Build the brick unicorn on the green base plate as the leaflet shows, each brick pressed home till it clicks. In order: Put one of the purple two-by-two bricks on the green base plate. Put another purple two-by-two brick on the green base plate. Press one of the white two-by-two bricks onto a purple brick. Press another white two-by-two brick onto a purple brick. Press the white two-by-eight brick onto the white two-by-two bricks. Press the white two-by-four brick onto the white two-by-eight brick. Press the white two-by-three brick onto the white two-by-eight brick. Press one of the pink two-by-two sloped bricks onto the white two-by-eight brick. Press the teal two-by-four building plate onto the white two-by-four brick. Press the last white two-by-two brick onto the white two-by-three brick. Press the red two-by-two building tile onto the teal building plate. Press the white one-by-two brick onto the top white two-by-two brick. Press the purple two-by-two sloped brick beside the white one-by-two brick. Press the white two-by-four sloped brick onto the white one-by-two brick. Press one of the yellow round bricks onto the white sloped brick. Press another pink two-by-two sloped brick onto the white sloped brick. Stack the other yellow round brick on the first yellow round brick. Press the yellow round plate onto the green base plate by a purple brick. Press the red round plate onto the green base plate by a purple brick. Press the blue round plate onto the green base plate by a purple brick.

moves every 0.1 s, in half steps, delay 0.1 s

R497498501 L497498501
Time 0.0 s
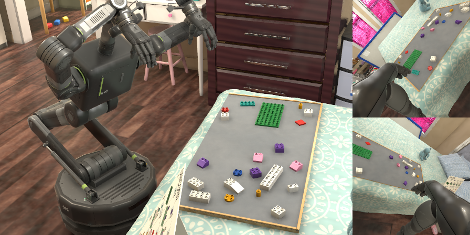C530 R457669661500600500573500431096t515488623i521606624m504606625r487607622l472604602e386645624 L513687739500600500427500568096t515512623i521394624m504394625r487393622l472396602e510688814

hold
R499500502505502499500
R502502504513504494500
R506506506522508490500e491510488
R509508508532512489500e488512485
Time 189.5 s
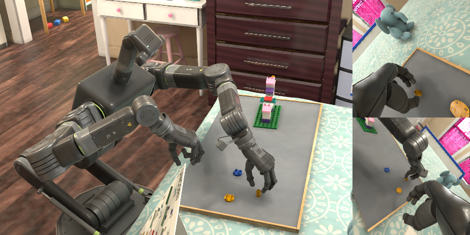C530 R493704543501600499598499519028t515525624i524568626m506568625r490540566l479539560e397683522 L551738553500600500421500562029t515476624i524432625m506431625r490460566l479461560e526687648

hold
L501512503
L502524504500502500500t500498500i500503500m500503500
L502528504t500496500i500505500m500505500
L501520503i500505500m500505500
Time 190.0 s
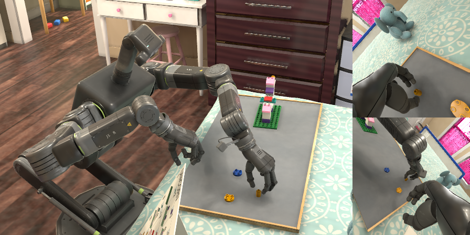C530 R493704543501600498598499519028t515525624i524568626m506568625r490540566l479539560e397683522 L551741553500600500422500562028t515475624i524432626m506432625r490460566l479461559e526688649

L499512502t500496500i500506500m500505500
L499506502t500496500i500506500m500505500
Li500506500m500505500
Lt500497500i500506500m500505500
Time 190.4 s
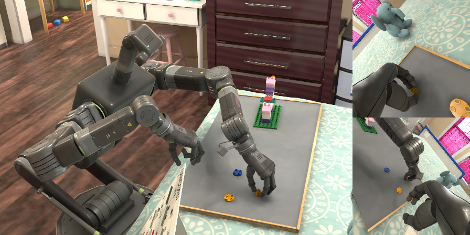C530 R493704543501600498598499519028t515525624i524568626m506568625r490540566l479539560e397683522 L551744553500600500422500563016t515470624i524439626m506438626r490460566l479461560e527690649

Lt500496501i500506500m500505500
Lt500501500i500501499m500505499
Lm500506500
L500490507t500493498i499505499m500502499
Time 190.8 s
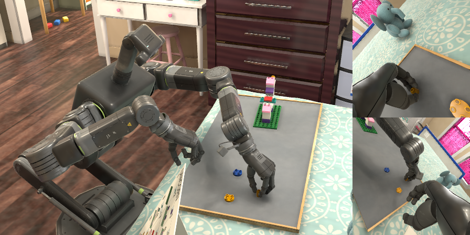C530 R493704543501600498598499519028t515525624i524568626m506568625r490540566l479539560e397683522 L552744553500600500422500563010t515469625i524444626m506444626r490460566l479461560e527690648

L501472510t501483496i498509498m500504498r500500498l500500498
L506452532m500503497r500500497l501500497
L515438563t502484495i498509496m500506496e529460560
L524436599498502499500t502484495i498510496m499507496r500500497l501499497e545456595
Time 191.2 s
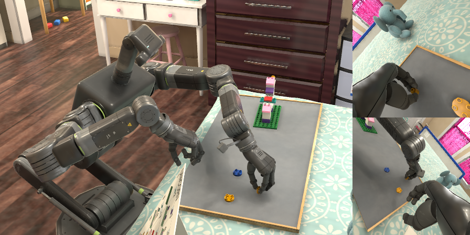C530 R493704542501600499598499519028t515525624i524568626m506568625r490540566l479539560e397683522 L552740555500600500422500563008t514467625i524445626m506444626r490460564l479461558e528688651

L533438623t503483494r500500497e547458618
L534444636500504500500t503481494i497511496m499508496l500500498e543468629
L536448641500504500500t503479492i497512495m500509495r500500497l500500498e535478634
L534452643500506500500i497514494m500510495l500500498e526488638
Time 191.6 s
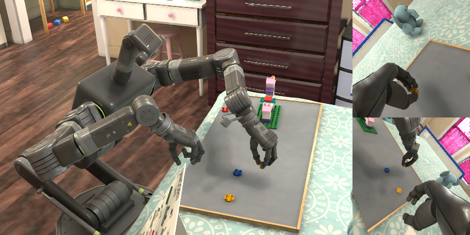C530 R493704543501600498598499519028t515525624i524568626m506568625r490540566l479539560e397683522 L557729576501600499423501563007t514466624i524445626m506444625r490460561l479460555e536679672

L534454643r500499497l500499498e515494636
L538452645501504498500i497513495l500499498e504494636
L536454644501506498500e495502631
L537454642t504479492r499499499l500499499e487506628
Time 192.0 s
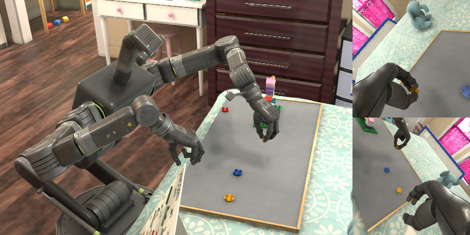C530 R493704543501600499598499519028t515525624i524568626m506568625r490540566l479539560e397683522 L563720602502600499424502565006t514466624i525446626m507444625r490459557l479459552e539677699

L536456644500506500500e479516623
L536456644500506500500e471518616
L536458644r500499499e467522608
L534458643500504500500t504481494m499509496e463526599
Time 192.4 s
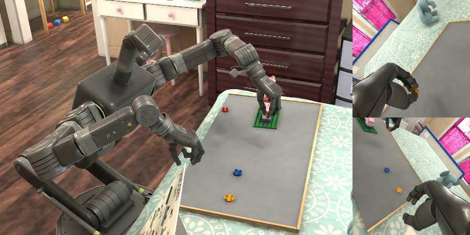C530 R493704543501600499598499519028t515525624i524568626m506568625r490540566l479539560e397683522 L570712629503600498427503568006t515466624i525446626m507444625r490458557l478458551e535679723

L536460641501504498500t504479492i495513494m499510495r500499499e460526588
L536462641501506498500t504482494i496512495m499508496e459526578
L536462641t503485495i497511496m499506497e458522568
L534462643500504500500
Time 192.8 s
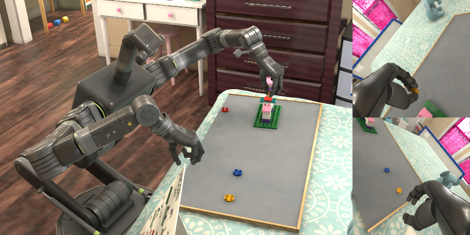C530 R493704543501600498598499519028t515525624i524568626m506568625r490540566l479539560e397683522 L577705656504600498429504570006t515466624i524445626m507445625r490457556l478458551e527684742

L534466643500504500500
L532474632t503485495i496512495
L529484614
L521500585t504483495i496513495m500507497
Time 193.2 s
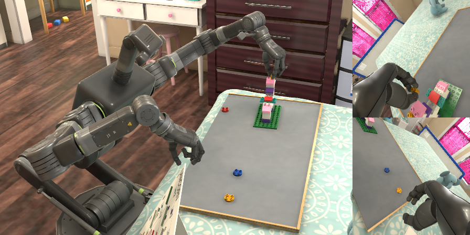C530 R493704543501600498598499519028t515525624i524568626m506568625r490540566l479539560e398683522 L583699683504600497431505572006t515466624i525445626m506445625r490457556l478458551e520689752

L511514551t504482494
L504518524
L500510507501502498500i495513494
hold
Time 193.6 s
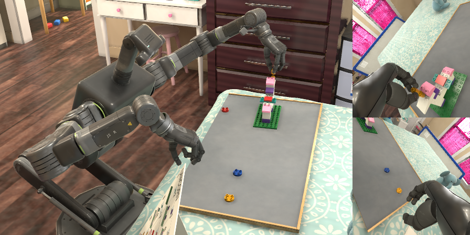C530 R493704543501600498598499519028t515525624i524568626m506568625r490540566l479539560e398683522 L586701695504600497431504572006t516466624i526446626m506445625r490457556l478458551e517692756

Lt504480493i496514494
hold
hold
Lm499507496
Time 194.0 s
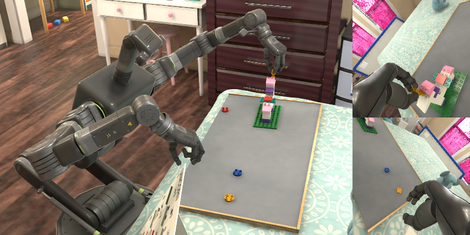C530 R493704543501600498598499519028t515525624i524568626m506568625r490540566l479539560e398683522 L587702695504600498432504573006t516466624i525445626m506445625r490457556l478458551e516693756

L497496498t503479492i495515493
L496496495
Lm500507497
hold
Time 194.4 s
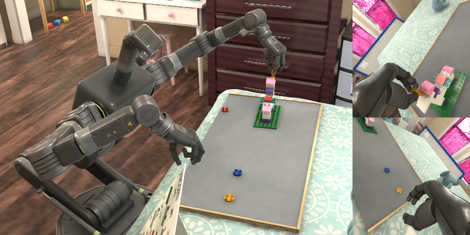C530 R493704543501600498598499519028t515525624i524568626m506568625r490540566l479539560e398683522 L586701695504600498432504573005t515466624i526446626m506446625r490457556l478458551e516692756

hold
hold
Re495486504
Re490472508
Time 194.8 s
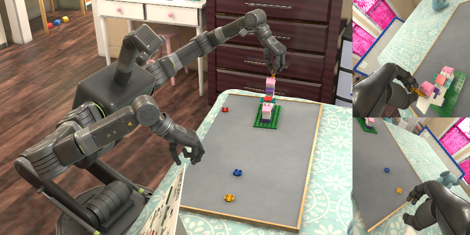C530 R493704543501600498598499519028t515525624i524568626m506568625r490540566l479539560e398683522 L586701694504600498432504573005t515466624i526446626m506445625r490457556l478458551e517692756

Re488462512 Lt505479493i494516493
Re488464512
Re490464513
Re489462514
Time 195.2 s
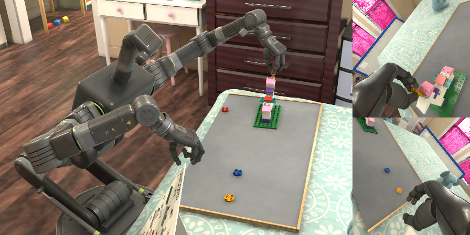C530 R493704543501600498598499519028t515525624i524568626m506568625r490540566l479539560e395677523 L586701694504600498432504573005t516466624i526446626m506446625r490457556l478458551e516692756

Re490458517
Re491458518
Re493458519
Re495466516
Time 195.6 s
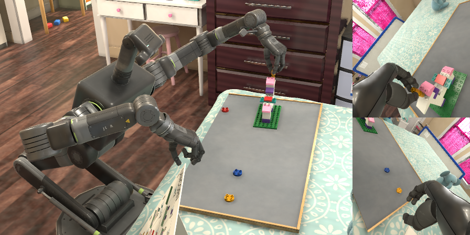C530 R493704543501600498598499519028t515525624i524568626m506568625r490540566l479539560e393670526 L586702694504600498432504573005t516466625i526446626m506446625r490457556l478458551e516692756

hold
Lt505479492i494517492m499506497
hold
hold
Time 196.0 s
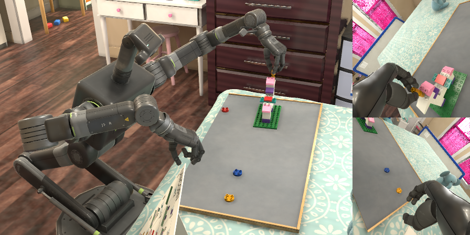C530 R493704543501600498598499519028t515525624i524568626m506568625r490540566l479539560e392665528 L586701694504600498432504573004t516466624i528447625m506446625r490457556l478458551e516692756

Lt502481493i492510497m500509496
Lt500490496i495504499m500506497
Lt501489496i496506498m500505498
Re502492504 Lt502487495i497510496m500505498
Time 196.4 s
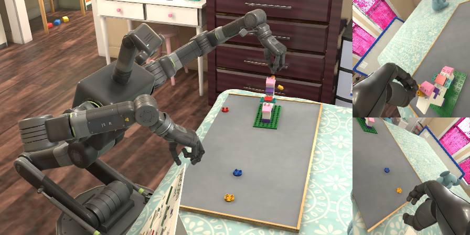C530 R493704543501600498598499519028t515525624i524568626m506568625r490540566l479539560e392665528 L586701694504600498432504573000t516456621i524450625m506451623r490457556l478458551e516692756

hold
Lm500506497
Lt502486494
Lt502487494i497509496
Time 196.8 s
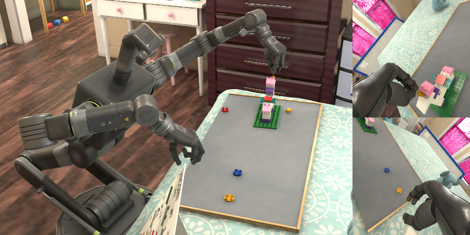C530 R493704543501600498598499519028t515525624i524568626m506568625r490540566l479539560e392664529 L586701694504600498432504573000t516456622i524451625m506452623r490457556l478458551e516692756

Lt500495498i498504498m499501500r500499498l500499498
Lt500504501i499500500m499497502
Ri500501500 Li500501500r500500501l500500501
Rt499494501i499507501m500495497 Li500501500r500501504l501502503
Rt499482502i497520502m499483484 Lt500501500l501502504
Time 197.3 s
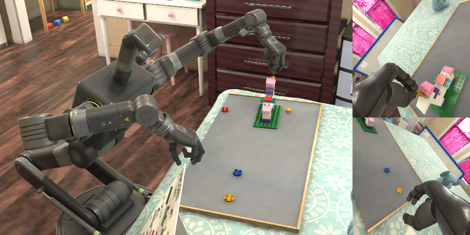C530 R493704543501600498598499519028t515525624i524569626m506568625r490540566l479539560e392664529 L586701694504600498432504573000t515459623i524450625m506449625r490457555l478458550e516692756

Rt499470501i496530500m499478467 Lr500501503
Rt500469498i495528497m500483459 Lr500501502
Ri494517496 Lt501499500m500501500l500500501
Rm501498484 Li499501499m500501499
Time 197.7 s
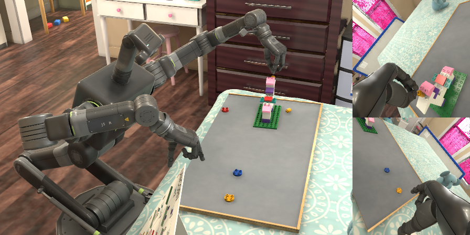C530 R493704543501600498598499519065t515493625i519602625m505544585r490540566l479539560e392664529 L586701694504600498432504573000t515460623i524450625m506449625r490459559l479459554e516692756

Rm500500493 Lr500500501
Rm500500496
R498498503t501508501i500496501 L497498501497500501500t501499500
R500498512503502499500t500514501i500491501 L498502503488498504500i500502500
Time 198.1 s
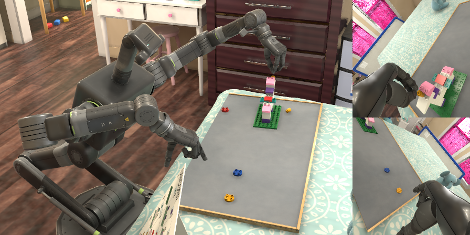C530 R493704543501600498598499519071t515488623i515605624m506544575r490540566l479539560e392664529 L586701694504600498432504573000t515460623i523450625m506449624r490459560l478459554e516692756

R503500523504504500500t500515501i500489501e511504497 L499506506482498506500
R511500540509506501500t500513500i500487500e519510493 L500508504485500505500
R519500556512510503500t500513500i500487500e534512490 L499506502
R532498571517514503500t500514500i500487500e547506491 L501502498
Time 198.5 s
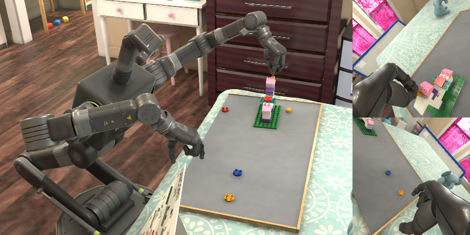C530 R495704548501600502599499516046t515506624i515590625m506544574r490540566l479539560e393665528 L586703695501599489431509572000t515460623i524451625m506449624r490459560l478459554e515694757

R540502573520516503500t500514500i500487500e558506493 L501500498
R550510564522518502500t500511500i500487500e565512493 L502498501
R557520542523520500500t500509500i500488500e562522491 L498500503
R562536514526520500500t500505500 L495498504
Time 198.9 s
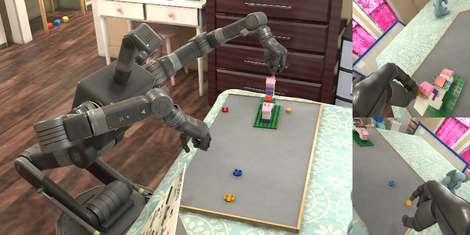C530 R503705562499599515600500505022t515522624i515574625m506544574r490540566l479539560e403666527 L587704695501599489431509572000t515460623i524451625m506449624r490459560l478459554e515694757

R561550493527522498500t500504499i500494499m500500499r500501499l500500499 L490496501
R556566473527524498500t500501500i500498500m501500500r500501500 L489496498
R550576465528524496500t500501500i500498500m500500501 L494496494
R542582458528524496500t501509498i501491498m500500499r500500499l500501499e518548485 L499496495
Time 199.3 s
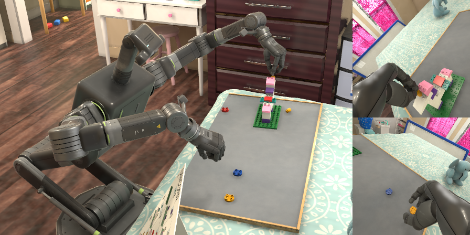C530 R515716561503595531600500490014t515526624i515567625m507543574r490541565l479539559e412672525 L586704695501599489431509572000t515460623i524451625m506449624r490459560l478459554e514694758

R538582457525522494500t500502500i500498500m499500500r500500501l500500501e516544489 L501498494
R531576460520518494500t500504499i500497499r499500500l500500501 L500500500
R528570466515514495500t499496501i499505501m500500501r500500501 L498502503
R523560470511510497500t500501500i500499500 L498504503
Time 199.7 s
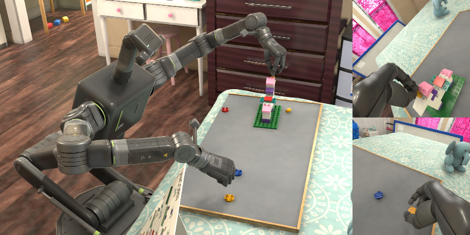C530 R523731554510589545597500477007t515531623i516563624m506543574r490541566l479539560e416681523 L587704695501599489431509572000t515460623i524451625m506449624r490459560l478459554e515694758

R518548478507506497500t501509498i501492498m500500498r500500498l500500498 L497506501
R511534486t501517495i502483495m500500497r500500497l501500497 L497508501
R504522493t500496501i499503501m500500501r500500501l501500500 L497506501
Rm500500502r500500502l500500502
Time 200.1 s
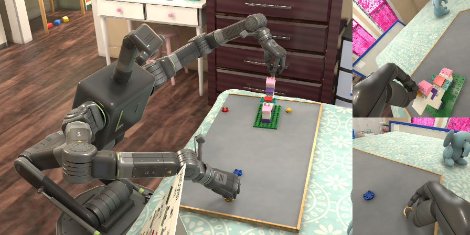C530 R526740550513586548597500474000t516541621i517553622m506543572r490540564l479539558e418687522 L587705695501599488431509572000t515460623i524451625m506449624r490459560l478459554e514695758

R498502499l500500502
hold
hold
hold
hold
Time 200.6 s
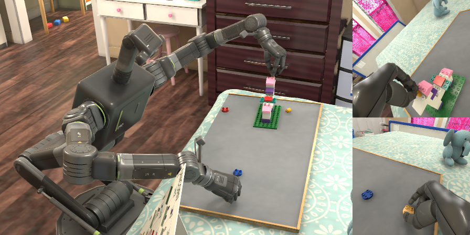C530 R526741550513587548597500474011t515528624i515564625m506543574r490541566l479539560e419688522 L587705695501599488431510572000t515460623i524451625m506449624r490459560l478459554e514695758

hold
R497498498
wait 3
R500506500
R502516501 L497502501
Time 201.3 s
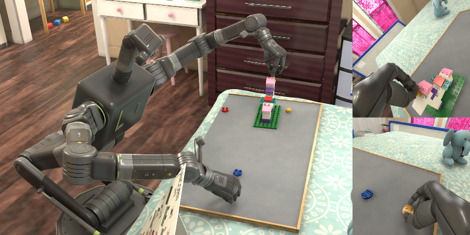C530 R526741550513587548597500474011t515528624i515564625m506543574r490541566l479539560e418688522 L587705695501599488431510572000t515460623i524451625m506449624r490459560l478459554e514695758

R502520501 L498500499t501503500i501494501m501496501r500500501l501500501
R500516500 L497498501t501510501i501488501m501488501r500501503l501502503
R498508499 L497496501t501514501i502483501m500484501r500502504
Lt500511501i501485500m500487500l500502503
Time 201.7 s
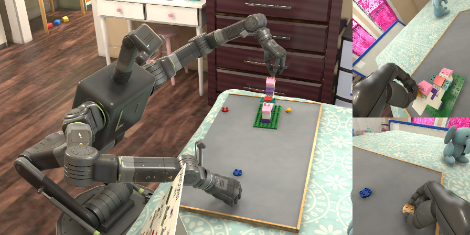C530 R527744550513587548597500474011t515528624i515564625m506543574r490541566l479539560e419690522 L587705695501599488431509572002t515463623i524449625m506445625r490459562l479460556e514695758

Li499487499r500500502l500500502
Rt499503500i500498500 Li499495499
Rt499505500i500496500 Li499498500r500499501l500499501
Rt499505500
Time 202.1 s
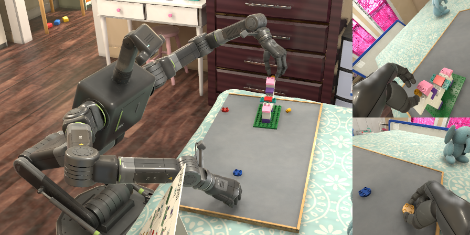C530 R527745550513587548597500474010t516528624i515564625m506543574r490541566l479539560e419690522 L587705695501599489431509572027t516474624i524431625m506432625r490460565l479461559e514695758

Rt499505500i500496500
Rt500501500i500499500
Rt500505498i501495498m500500499r500500499l500500499
R499502502t500510497i501491497m500500497r500500497l500500497
Rt501512496i502489496l501500497
Rt500511497i501491497m500500497r500500497 L497494498
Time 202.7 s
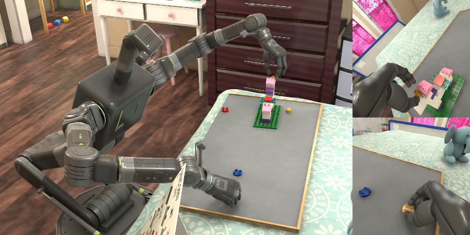C530 R527745549513587548596500474006t516531624i516561625m506544573r490541565l479539559e419690522 L587705695501599489431509572028t516474624i523431625m506432625r490460566l479461559e514695758

R497502501t501512497i502489497m500500497r500500497l501501497 L498480499
R497504501t500512497m500500497 L501462498
Rm500500497r500500497l500500498 L510448495
R499506502m500500497r500500497l500500498 L524446487
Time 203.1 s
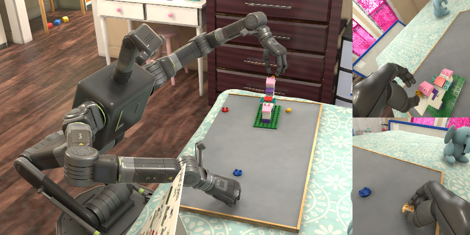C530 R527745549513587548596500474005t516532625i516561625m506544569r490540561l479540555e419690522 L587702695501599489431509572028t516474624i523431625m506432625r490460566l479461559e515694757

L552462476e536460452
Rm500500497r500501497l500501498 L576486467
L585526465
Rt500512496m500500497l500501499 L579558466
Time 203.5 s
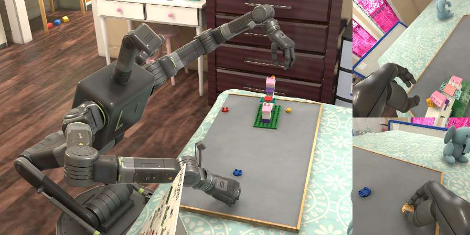C530 R527745549514587548596499474006t516532625i516561625m506544566r491541558l479540553e419690522 L596695691501599489431509572028t516474624i523431625m506432625r490460566l479461559e522687749

Rm500501498r499501499l500501499 L563578473
L548576480
L529560487
L519542493
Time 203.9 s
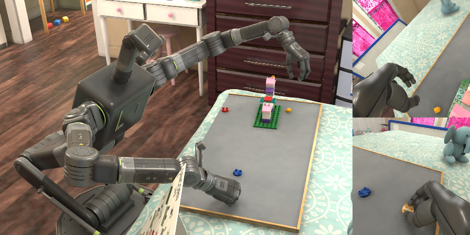C530 R527745549514587548596500474006t516531625i516560625m506545563r490542556l478541551e419690522 L609708686500599489431508572028t516474624i523431625m506432625r490460566l479461559e528688742

L507520497
hold
hold
hold
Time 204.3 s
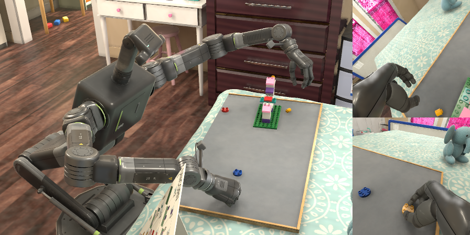C530 R527745549514587548596500474006t516531625i516560625m506545563r490542556l478541551e419690522 L611714685501599489431509572028t516474624i523431625m506432625r490460566l479461559e529690741

Lt499502500i500498501
Lt499509501i499489502m499507496
Lt499522502i496476502m499521478
Lt500531500i494471499m499523462
Lt501528497i495475496m500513460
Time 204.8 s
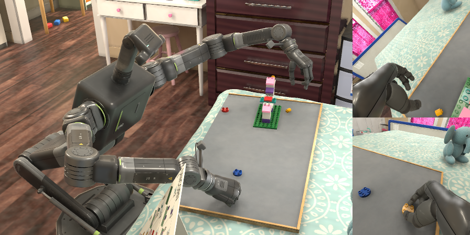C530 R527745549514587548596499474006t516531625i516560625m506545563r490542556l478541551e419690522 L611714685501599489431509572044t514489626i521413628m505448611r490460566l479461559e529690741

Li495486496m501504473
Lt500507498i497494498
Lm501501495
hold
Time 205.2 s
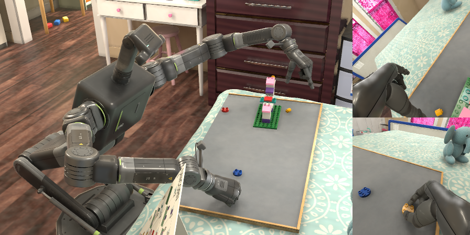C530 R527745549514587548596499474006t516531624i516560625m506545563r490542556l478541551e419690522 L611714685501599489431509572071t515512623i515394624m506456576r490460566l479461559e529690741

L497500501t500490501i500505501
L495504501499500502500t500489502i500511502
L493512503498500503500t500488500i500511501
L491516504497500505500t500489500i500512500
L490524505496502507500t500489500i500512500
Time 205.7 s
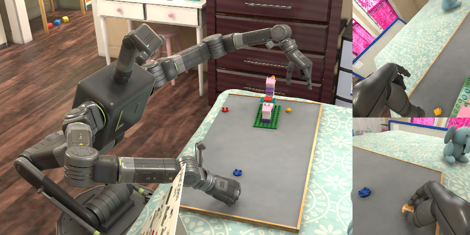C530 R527745549514587548596499474006t516531624i516560625m506545563r490542556l478541551e419690522 L611715685500599488431509572056t515501625i515404625m506457574r490460566l479461559e528691741

L488528509495502509500t500488500i500512500
L487536511494502513500t500489500i500513500
L485540512492502516500t500490500i500512500e502508501
L485546512492504521500t500491500i500511500e502508497
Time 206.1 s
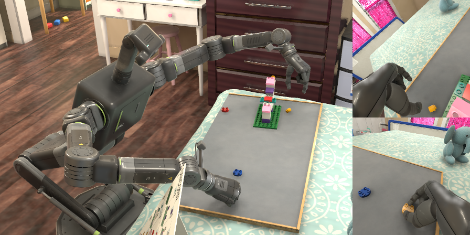C530 R527745549514587548596499474006t516531624i516560625m506545563r490542556l478541551e419690522 L609720687495599485431507572034t515487624i515420625m506457574r490460566l479461559e528693743

Re506496501 L485546512490504520500t500491500i500505500
L487548511491504518500t500502500i500501500
L488544509492502516500t500497499i500506499m500500499
L491538506494502513500t500498500i500502500m499500500
